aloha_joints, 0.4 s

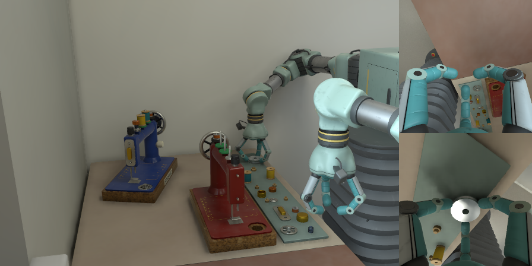R joints 88 82 -112 118 -125 82 13, 343 -438 16, 0 0 -100, -100 -3 0, 52, tips 0 -34 135, 29 17 135, -29 17 134. L joints 91 67 -84 132 -124 116 44, 359 301 168, 0 0 -100, 95 30 0, 33, tips 0 24 133, 21 -12 132, -21 -12 132. Torso joints 349. Base. Camera 711 1112 600, -10 -95 -29, -99 11 -3
[1.584, 1.164, -1.461, 2.298, -2.168, 2.031, 0.764, 0.23, 0.000, 0.024, 0.133, 0.021, -0.012, 0.132, -0.021, -0.012, 0.132, 1.531, 1.427, -1.948, 2.053, -2.187, 1.427, 0.231, 0.36, 0.000, -0.034, 0.135, 0.029, 0.017, 0.135, -0.029, 0.017, 0.134, 0.349, 0.000, 0.000, 0.000]

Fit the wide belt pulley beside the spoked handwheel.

[1.584, 1.163, -1.461, 2.298, -2.168, 2.031, 0.764, 0.23, 0.000, 0.024, 0.133, 0.021, -0.013, 0.133, -0.022, -0.013, 0.133, 1.521, 1.424, -1.950, 2.049, -2.189, 1.413, 0.238, 0.24, 0.000, -0.029, 0.135, 0.021, 0.012, 0.130, -0.022, 0.012, 0.130, 0.349, 0.000, 0.000, 0.000]
